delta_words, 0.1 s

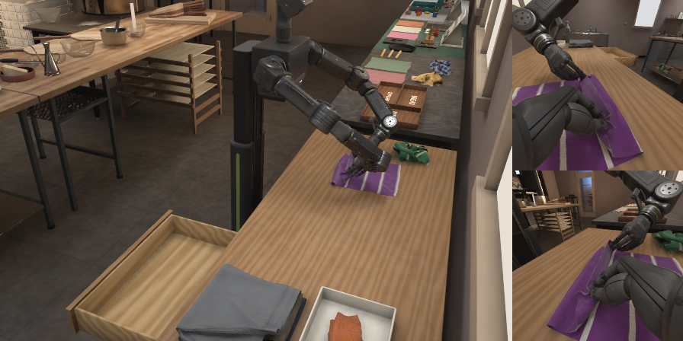R 417 963 1699, -63 75 22, 34 0 94, 0, tips 12 39 104, 18 45 106, 4 36 105, -10 38 102, -23 40 91. L 480 963 1876, -63 74 23, 34 0 94, 0, tips 13 -34 105, 18 -44 106, 6 -45 107, -11 -38 102, -23 -40 92. Base. Camera 1836, 1 49 87, 100 -1 0

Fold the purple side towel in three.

R left 1t505529483i498478490m501492495r500500500l500500500 L left 1 open 1t505465480i498521490m498512494r500500500l500500500 B503500500
